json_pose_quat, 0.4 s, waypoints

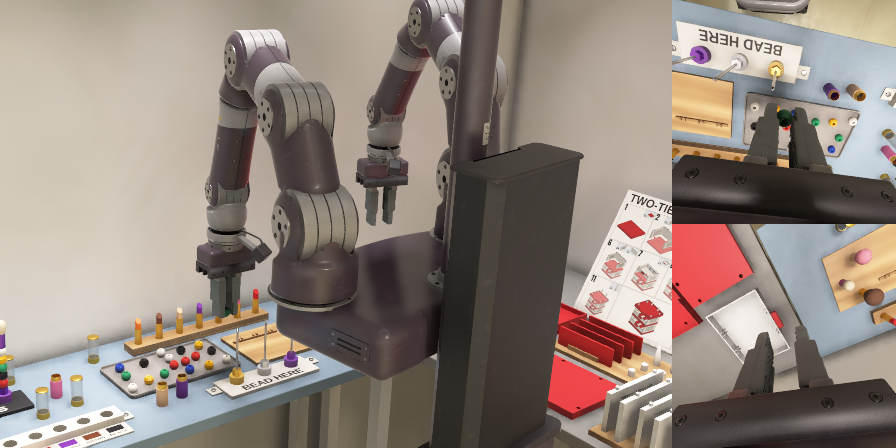R 386 -337 241, -1 0 -100, 41 91 0, 26. L 390 70 153, 0 0 -100, 13 99 0, 17. Base. Camera -882 1168 902, 64 -69 -33, -72 -69 5
{"right": {"position": [0.386, -0.337, 0.241], "rotation": [0.003, -0.210, -0.978, -0.001], "gripper": 0.026}, "left": {"position": [0.390, 0.070, 0.153], "rotation": [0.001, 0.064, 0.998, 0.002], "gripper": 0.017}, "base": [0.000, 0.000, 0.000]}

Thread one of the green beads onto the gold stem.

{"left": {"position": [0.370, 0.055, 0.152], "rotation": [-0.001, 0.071, 0.998, 0.001], "gripper": 0.011}}
